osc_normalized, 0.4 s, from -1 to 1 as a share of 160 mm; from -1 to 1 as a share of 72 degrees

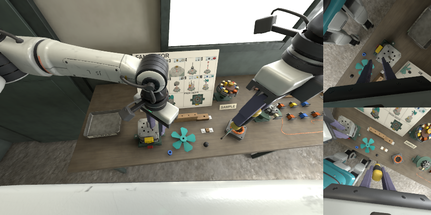R 302 -228 1083, 0 0 -100, 41 -91 0, 29. L 341 12 942, 0 0 -100, 63 78 0, 36. Base. Head -1 54. Camera 143 -1 1353, 59 -1 -81, -2 -100 0

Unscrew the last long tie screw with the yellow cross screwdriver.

[0.000, 0.000, 0.000, 0.000, 0.000, 0.000, 1.00, -0.007, 0.005, -0.095, 0.000, 0.000, 0.000, 0.66, 0.000, 0.000, 0.000, 0.000, 0.000]
